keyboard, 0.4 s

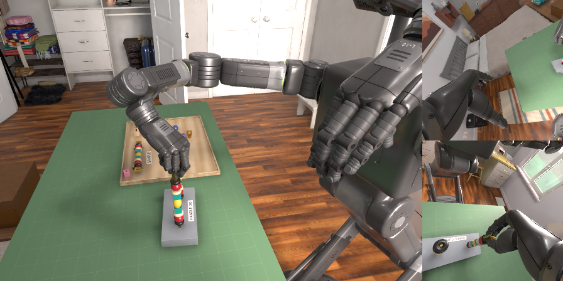R -88 433 596, 0 100 1, 86 0 -50, 3, tips 14 36 124, 24 52 126, 6 55 125, -10 40 65, -21 39 60. L 180 205 324, 0 100 0, 90 0 43, 96, tips 15 12 123, 21 -106 124, 4 -106 125, -13 -107 122, -28 -104 102. Base. Camera 643, 0 51 86, 100 0 0

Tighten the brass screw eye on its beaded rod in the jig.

R> a1 w1 e38 x3 thumb 5 30 -20 index -3 -14 -8 middle -2 -16 -11 ring 0 0 -4 little 1 1 -4 L> w1
